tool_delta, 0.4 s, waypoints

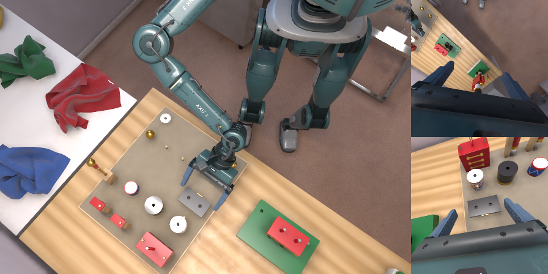R -18 935 164, -42 71 -57, -80 0 60, 106. L 486 451 123, 0 100 0, 99 0 -10, 110. Base. Camera 1767, 0 94 34, 100 0 0

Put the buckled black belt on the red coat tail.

R499507517 L500500500 B500500500
